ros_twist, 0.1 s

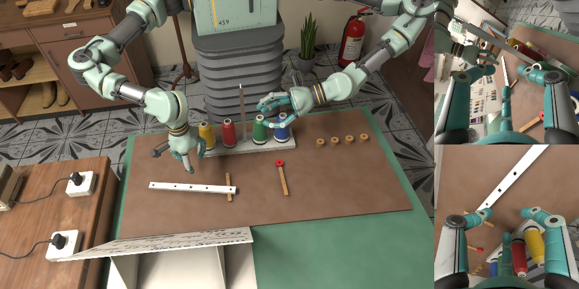R 489 -201 124, -1 3 -100, -100 -4 1, 56, tips 0 -36 146, 31 18 147, -31 18 147. L 391 48 196, -4 -94 -33, -88 19 -44, 46, tips 0 31 146, 27 -16 147, -27 -16 146. Base. Camera 1073 -63 878, -64 -5 -76, 6 99 -12

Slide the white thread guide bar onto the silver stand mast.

right_twist: {linear: {x: 0.064, y: -0.045, z: -0.099}, angular: {x: 0.01, y: -0.02, z: -0.56}}
right_gripper: {position: 0.056}
right_thumb: {thumb_x: 0.000, thumb_y: 0.000, thumb_z: 0.000}
right_index: {index_x: 0.000, index_y: 0.000, index_z: 0.000}
right_middle: {middle_x: 0.000, middle_y: 0.000, middle_z: 0.000}
left_twist: {linear: {x: 0.073, y: 0.019, z: -0.019}, angular: {x: 0.67, y: -0.84, z: -0.46}}
left_gripper: {position: 0.046}
left_thumb: {thumb_x: 0.000, thumb_y: 0.000, thumb_z: 0.000}
left_index: {index_x: 0.000, index_y: 0.000, index_z: 0.000}
left_middle: {middle_x: 0.000, middle_y: 0.000, middle_z: 0.000}
cmd_vel: {linear: {x: 0.000, y: 0.000}, angular: {z: 0.00}}
